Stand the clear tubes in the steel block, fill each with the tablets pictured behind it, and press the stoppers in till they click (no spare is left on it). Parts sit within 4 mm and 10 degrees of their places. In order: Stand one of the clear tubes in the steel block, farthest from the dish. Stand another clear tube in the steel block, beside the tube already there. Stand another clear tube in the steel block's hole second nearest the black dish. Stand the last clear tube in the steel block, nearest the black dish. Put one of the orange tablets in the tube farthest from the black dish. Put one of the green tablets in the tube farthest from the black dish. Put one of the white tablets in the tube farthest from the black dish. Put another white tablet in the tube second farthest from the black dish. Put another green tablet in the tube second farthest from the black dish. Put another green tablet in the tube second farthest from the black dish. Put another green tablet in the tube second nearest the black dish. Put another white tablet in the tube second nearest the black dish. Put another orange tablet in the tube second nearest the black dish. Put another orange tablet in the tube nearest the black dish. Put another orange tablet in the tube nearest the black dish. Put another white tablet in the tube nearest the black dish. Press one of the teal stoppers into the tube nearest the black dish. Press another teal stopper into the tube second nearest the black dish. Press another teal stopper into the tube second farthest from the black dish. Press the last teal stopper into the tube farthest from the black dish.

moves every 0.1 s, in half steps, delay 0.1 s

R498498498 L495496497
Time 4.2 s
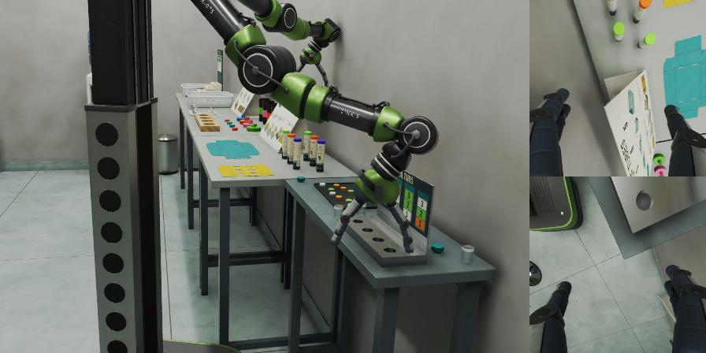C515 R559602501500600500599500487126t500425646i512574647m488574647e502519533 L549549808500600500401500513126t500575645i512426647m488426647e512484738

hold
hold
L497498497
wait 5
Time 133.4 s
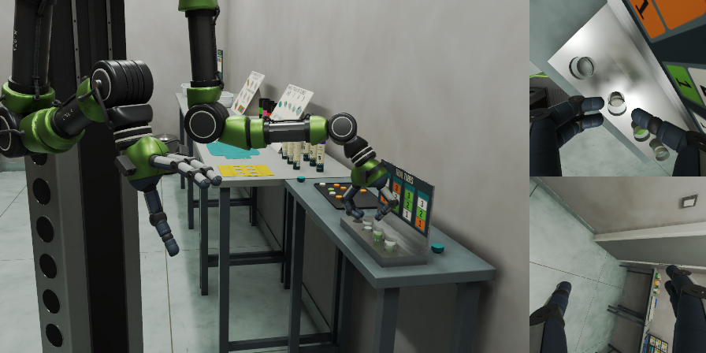C515 R475566432565554446542416466126t500425646i512574647m488574647e383551508 L569610558506600496585493448032t500525630i512476631m488475630e466556583

L488476521502500498500
L479478544
L465488573502498498500
L458494599499496496500
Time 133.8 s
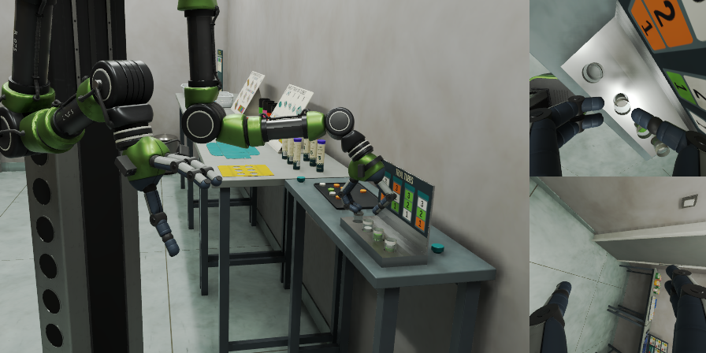C515 R475567432565554446542416466126t500425646i512574647m488574647e383551508 L567607564507600497585492448032t500525630i512476631m488475630e462556583

L456500618
L462504627500496498500
L477502632
L494502634502496500500
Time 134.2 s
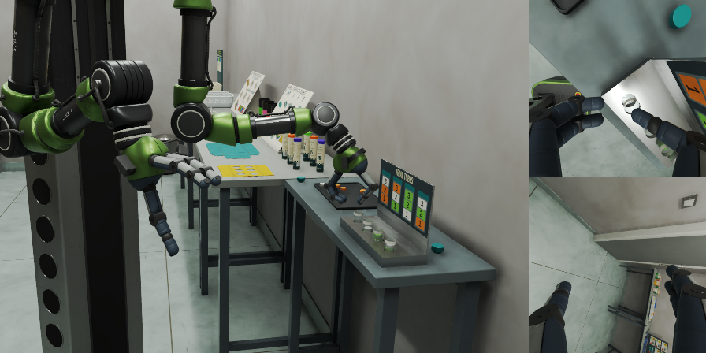C515 R475566432565554446542416466126t500425646i512574647m488574647e383551508 L560607584509600496586491450032t500525630i512476631m488475630e455555582

L515500636502496502500
L529502635503496503500
L543502634501496504500
L549506631
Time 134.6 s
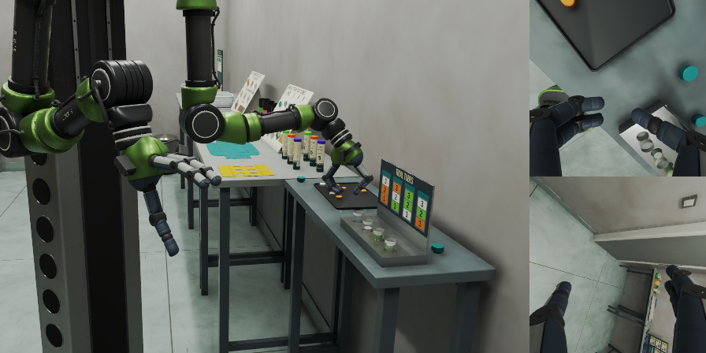C515 R475566432565554446542416466126t500425646i512574647m488574647e383551508 L564608607507600497587492451032t500525630i512476631m488475630e465556584

L553508630500496502500
L552510628502496502500
L550510628502496502500
L548510627
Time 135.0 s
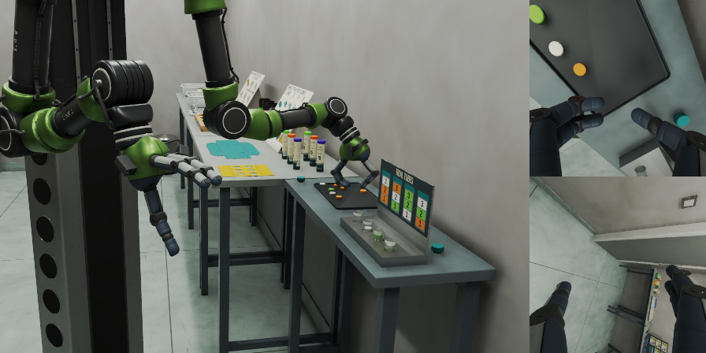C515 R475566432565554446542416466126t500425646i512574647m488574647e383551508 L573610629506600497588493453032t500525630i512476631m488475630e481553594

L546510627500498500500
L545508623
L540506610500496498500
L532506591
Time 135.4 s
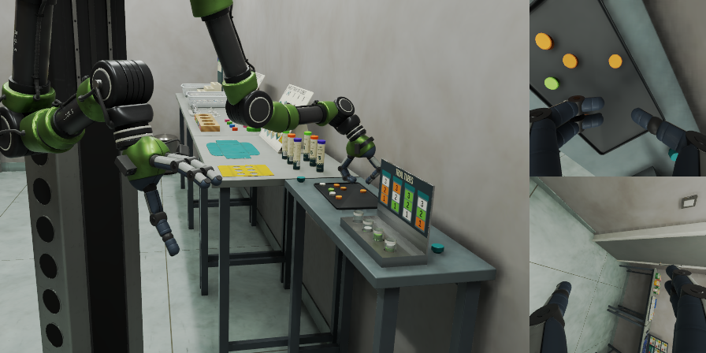C515 R475566432565554446542416466126t500425646i512574647m488574647e383551508 L581612650506600496589493454032t500525630i512476631m488475630e495547608

L522514563
L512520538
L503516516502500500500
L499508506
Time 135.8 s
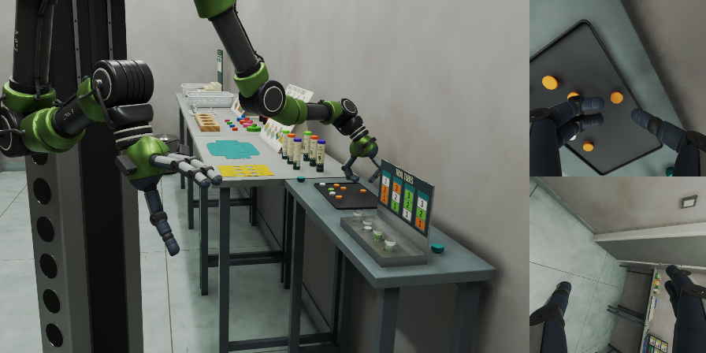C515 R475566432565554446542416466126t500425646i512574647m488574647e383551508 L585615659506600496589493455032t500525630i512476631m488475630e501542615

hold
hold
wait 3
L498516498t500495500i500505500m500505500
L497534497
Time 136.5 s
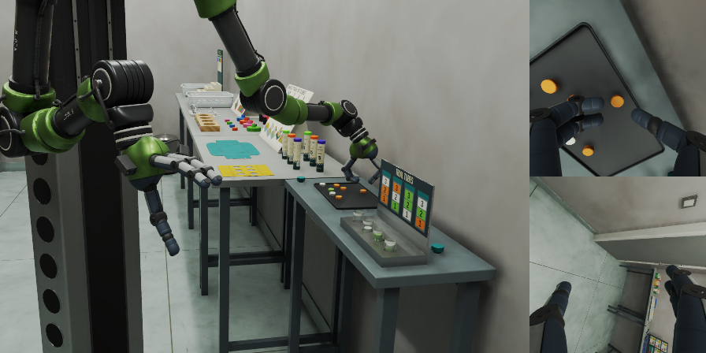C515 R475566432565554446542416466126t500425646i512574647m488574647e383551508 L585615659506600497589493455032t500525630i512476631m488476630e501542615

L497540497t500495500i500505500m500505500
L500528498t500495500i500505500m500505500
L500514500t500495500i500505500m500505500
Lt500495500i500505500m500505500
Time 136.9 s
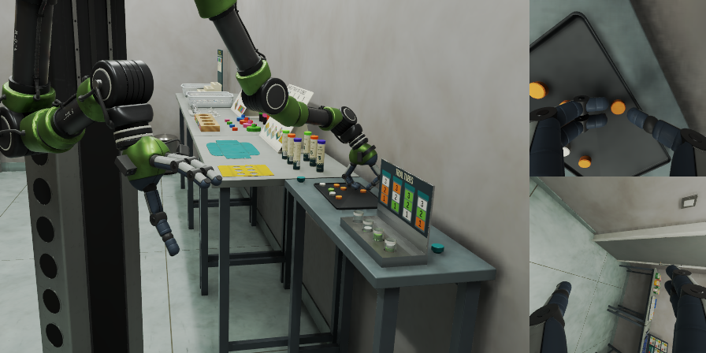C515 R475566432565554446542416466126t500425646i512574647m488574647e383551508 L585621659506600497589493455019t500518630i512482631m488482630e502541616

Lt500495500i500505500m500505500
Lt500495500i500505500m500505500
Lt500495500i500505500m500505500
Lt500499499i500501499m500501499
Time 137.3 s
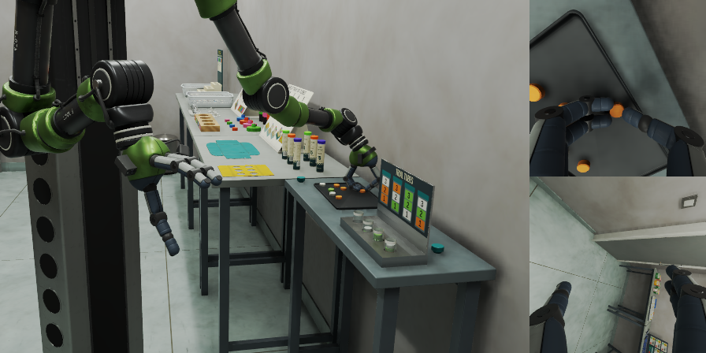C515 R475566432565554446542416466126t500425646i512574647m488574647e383551508 L585622659506600497589493455009t500513630i512487631m488487631e502541616

Lt500497497i500502498m500502498
L498498498i500503497
L498490500t500496498m500503498
L495484497t500497499i500503499m500503499
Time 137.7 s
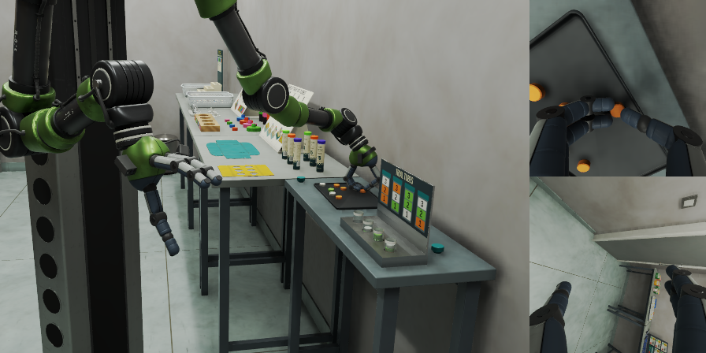C515 R475566432565554446542416466126t500425646i512574647m488574647e383551508 L585622659506600497589493455007t500512628i512488630m488487630e502541616

L491476486
L485472467
L474472436500502500500
L464476408
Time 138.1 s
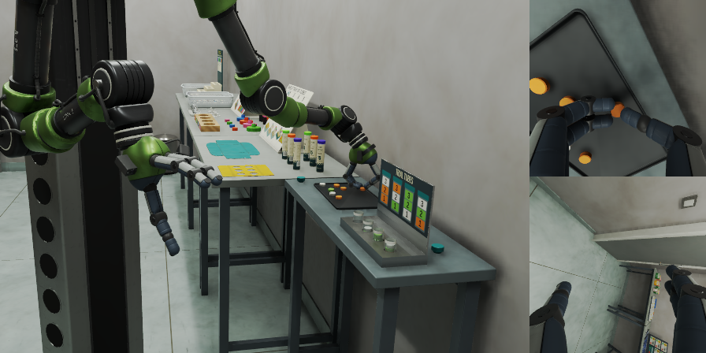C515 R475566432565554446542416466126t500425646i512574647m488574647e383551508 L584618656506600497589493455007t500512629i512488631m488488630e498544611

L455480385500502502500
L452480371500504502500
L453478367
L451478367500504500500
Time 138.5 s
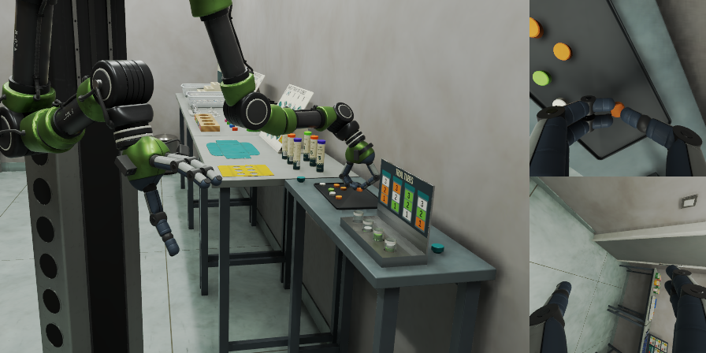C515 R475566432565554446542416466126t500425646i512574647m488574647e383551508 L577615637506600498588494454007t500512629i512488631m488488630e485552597

L449476368500504498500
L445476369
L445476369500504498500
L447478370500504498500
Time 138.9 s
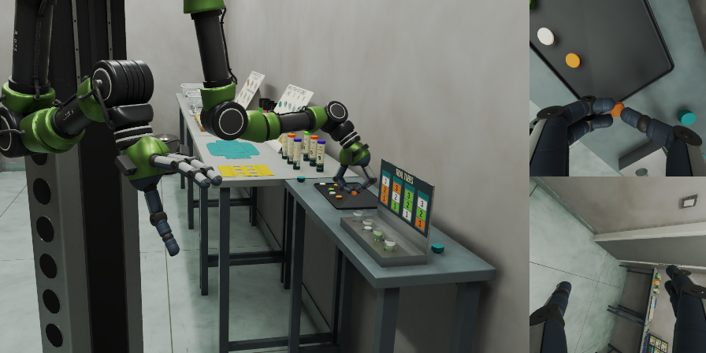C515 R475566432565554446542416466126t500425646i512574647m488574647e383551507 L568611614506600498587493452007t500512629i512488631m488488630e469555586

L457478368498504498500
L471480365498504498500
L491480363
L508482359498504500500
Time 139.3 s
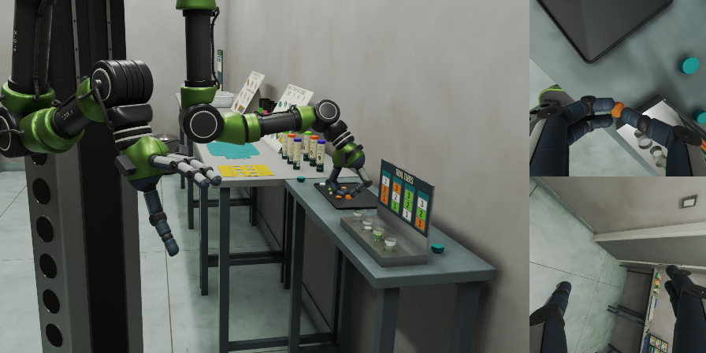C515 R475566432565554446542416466126t500425646i512574647m488574647e383551507 L562608592507600498586493450007t500512629i512488631m488488630e458556582

L519482361
L522482364498504502500
L519484379
L514486397498502500500
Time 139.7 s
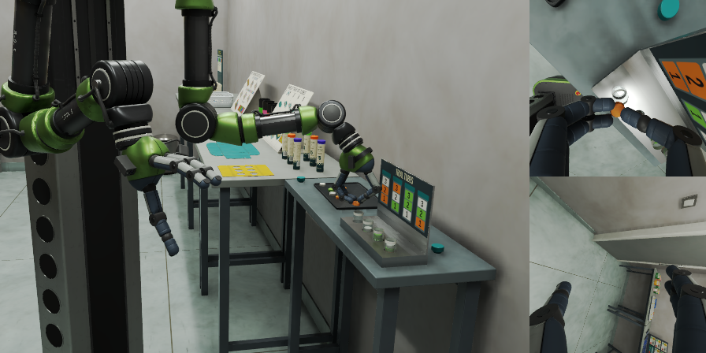C515 R475566432565554446542416466126t500425646i512574647m488574647e383551508 L565605568506600498585493448007t500512629i512488631m488488630e461556583

L508496425
L505504450
L502506473
hold
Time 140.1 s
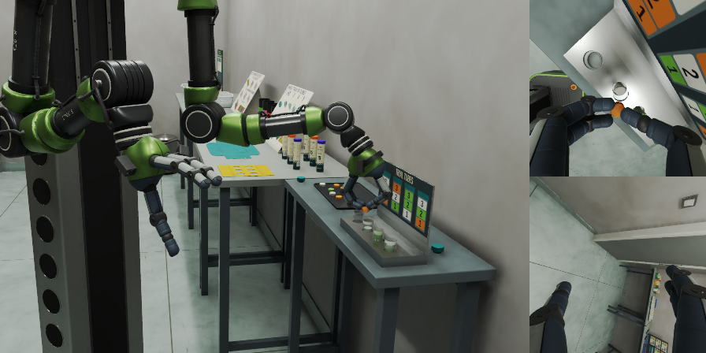C515 R475567432565554446542416466126t500425646i512574647m488574647e383551508 L567604555506600497585493448007t500512629i512488631m488488630e464556583

hold
hold
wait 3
L505508511
L511518520
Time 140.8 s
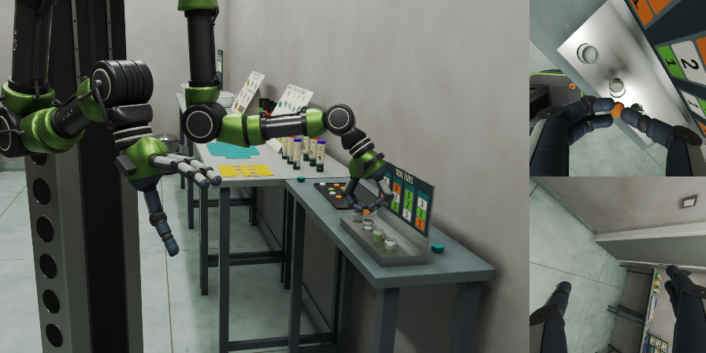C515 R475566432565554446542416466126t500425646i512574647m488574647e383551508 L567605554506600497585493448007t500512629i512488631m488488630e464556583

L511526524
L508526519
L505522511
L501516504
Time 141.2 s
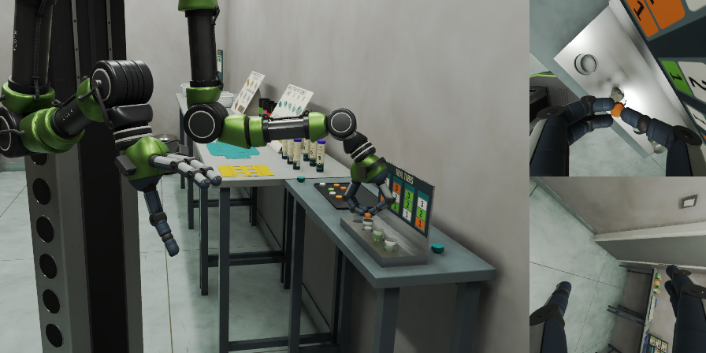C515 R475566432565554446542416466126t500425646i512574647m488574647e383551508 L569609558506600497585493448007t500512629i512488631m488488630e465556583

L498510500
L498504500
hold
hold
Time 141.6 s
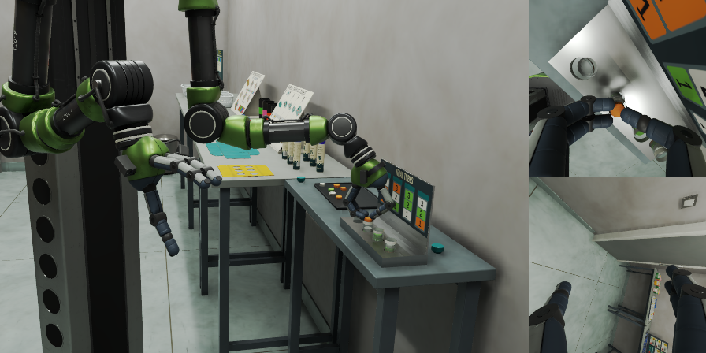C515 R475566432565554446542416466126t500425646i512574647m488574647e383551508 L569611558506600497585493448007t500512629i512488631m488488630e465556583

Li500501499m500502499
Lt500499500i500501500m500501500
Lt500501500i500499500m500499500
Lt500503500i500498500m500498500
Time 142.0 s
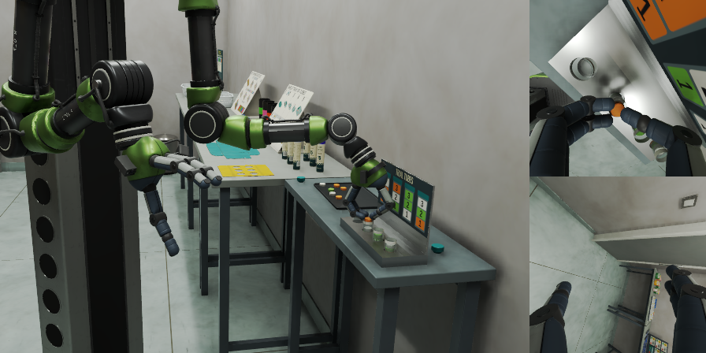C515 R475566432565554446542416466126t500425646i512574647m488574647e383551508 L569611558506600497585493448007t500512629i512488631m488487631e465556583

Lt500504500i500496500m500496500
L498498500t500511500i500490500m500489500
Lt500511500i500489500
Li500492500
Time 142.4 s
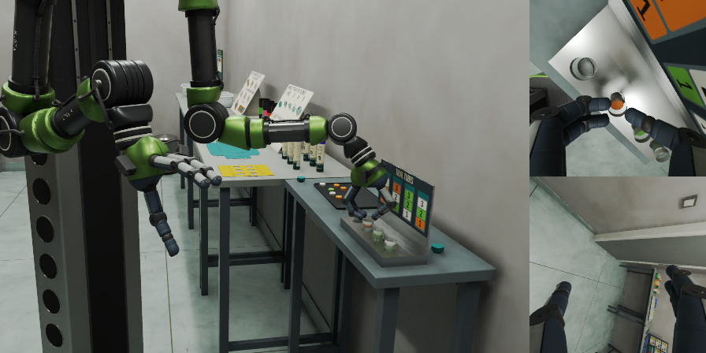C515 R475566432565554446542416466126t500425646i512574647m488574647e383551508 L569611558506600497585493448025t500522629i512479631m488479631e465556583

hold
hold
L498496500m500499500
L498488500
L497478503
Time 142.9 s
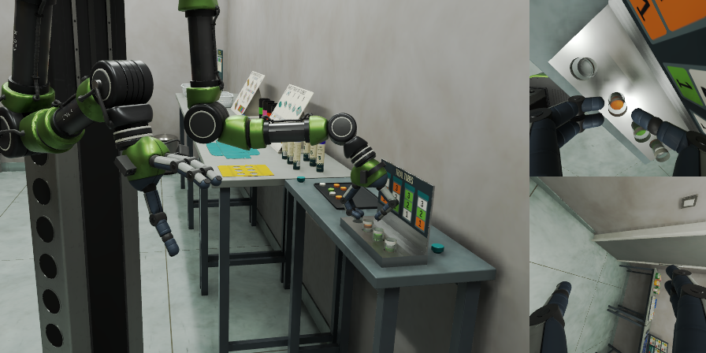C515 R475566432565554446542416466126t500425646i512574647m488574647e383551508 L569611558506600497585493448032t500525629i512476631m488476631e465556583

L486476519
L474478542500498498500
L458490572502494498500
L451498597502492498500
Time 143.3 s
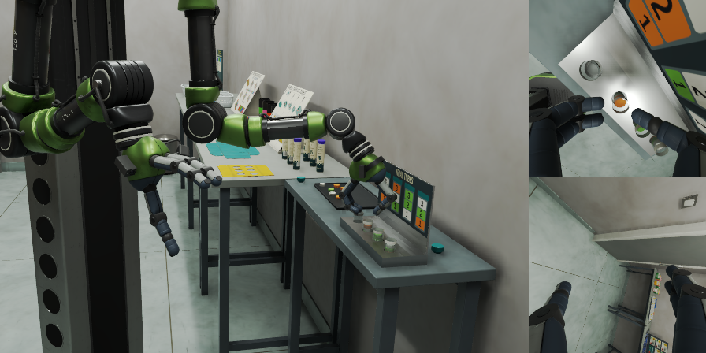C515 R475567432565554446542416466126t500425646i512574647m488574647e383551508 L567607562507600497585493448032t500525629i512476631m488476631e461556583

L456504616502490500500
L468506628500488502500
L485506636500488502500
L495506638501488504500
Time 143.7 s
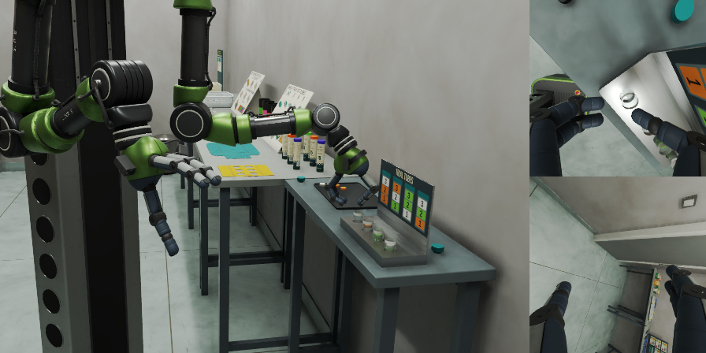C515 R475566432565554446542416466126t500425646i512574647m488574647e383551508 L560608581507600497588492454032t500525629i512476631m488476631e455555582

L500510639502488502500
L500512639502486502500
L500516639502486502500
L503516638500486502500
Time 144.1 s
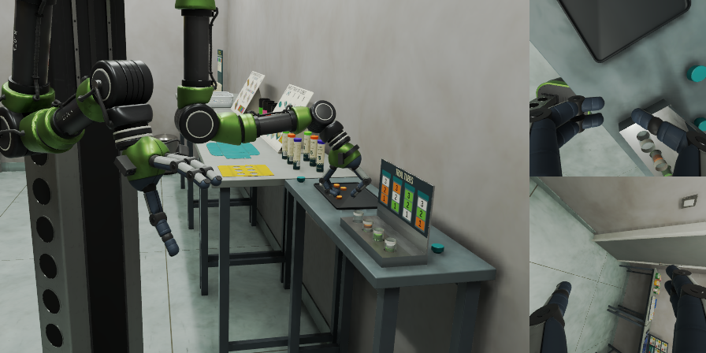C515 R475566432565554446542416466126t500425646i512574647m488574647e383551508 L560610605506600498592493460032t500525629i512476631m488476631e461556582

L509514635500488500500
L512510630500488500500
L511506618500488500500
L507504599500490500500
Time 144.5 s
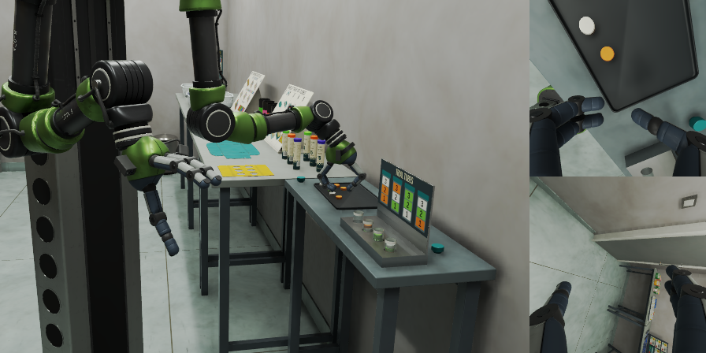C515 R475566432565554446542416466126t500425646i512574647m488574647e383551508 L562612628506600497594493467032t500525629i512476631m488476631e471555588

L503512569
L499520541502496498500
L498518519
hold
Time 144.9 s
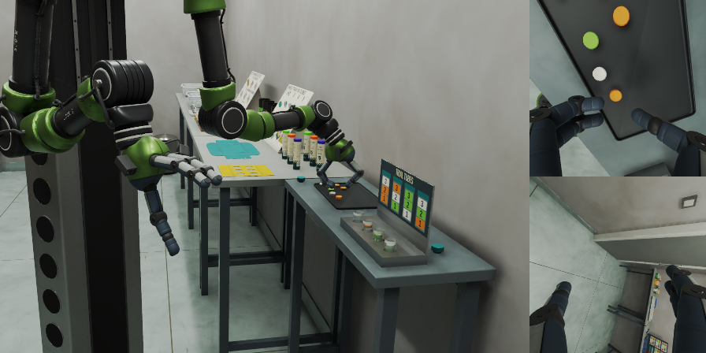C515 R475566432565554446542416466126t500425646i512574647m488574647e383551508 L562615640506600497595493471032t500525629i512476631m488476631e475554592

hold
hold
hold
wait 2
L498518498t500495500i500505500m500505500
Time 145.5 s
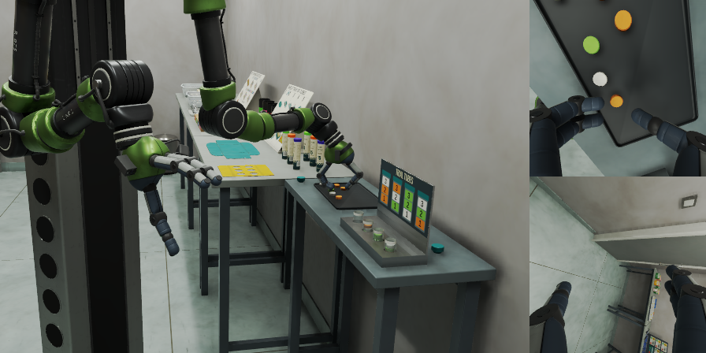C515 R475566432565554446542416466126t500425646i512574647m488574647e383551508 L562615640507600498595493471032t500525629i512476631m488476631e475554592

L498536498
L498540498i500505500m500505500
L498530500t500495500i500505500m500505500
Li500505500m500505500
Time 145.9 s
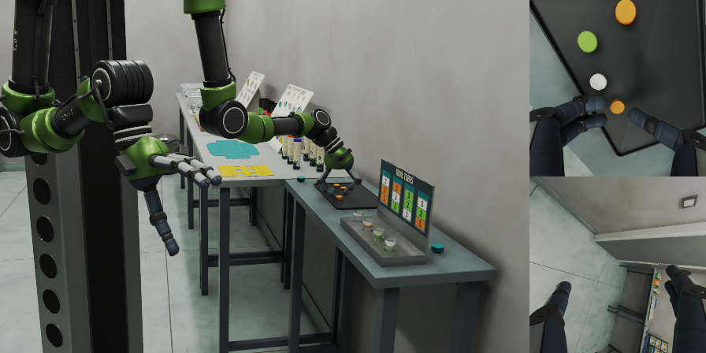C515 R475566432565554446542416466126t500425646i512574647m488574647e383551508 L562621640507600498595493471021t500520629i512481631m488481631e475554593

Lt500496500i500505500m500505500
Lt500496500i500505500m500505500
Lt500496500i500505500m500505500
Lt500496500i500505500m500505500
